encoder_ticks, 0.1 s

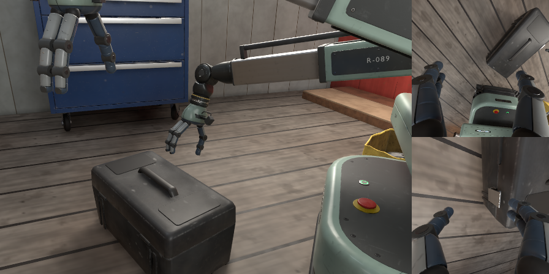R joints 8 78 221 20 -72 -76, 709 -182 187, 16 31 -94, 43 84 34, 99, tips 0 -59 146, 12 58 147, -12 58 147. L joints 9 108 234 0 -108 89, 664 267 512, 0 0 -100, 14 -99 0, 126, tips 0 75 145, 12 -74 147, -12 -74 147. Torso joints 42. Camera 300 659 613, 35 -86 -38, -92 -38 3
2139,2934,221,2275,1228,1182,99,0,-59,146,12,58,147,-12,58,147,2150,3280,234,2048,816,3060,126,0,75,145,12,-74,147,-12,-74,147,42

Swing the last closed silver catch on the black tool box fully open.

2130,2914,228,2277,1249,1183,99,0,-59,146,12,58,147,-12,57,147,2150,3280,234,2048,816,3060,126,0,75,145,12,-74,147,-12,-74,147,42
